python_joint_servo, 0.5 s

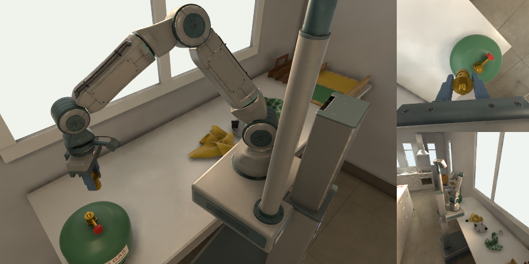R joints -32 31 38 96 -22 60 -142, 328 447 1075, 1 0 -100, -63 78 0, 35. Torso joints 581. Base. Camera -226 645 1650, 51 -60 -62, -77 -64 -1
arm.servo_j([-0.550, 0.548, 0.669, 1.671, -0.389, 1.053, -2.478])
arm.gripper.move(0.035)
torso.move(0.581)
base.move(0.000, 0.000, 0.000)

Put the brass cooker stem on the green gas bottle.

arm.servo_j([-0.645, 0.650, 0.669, 1.626, -0.463, 1.022, -2.586])
arm.gripper.move(0.022)
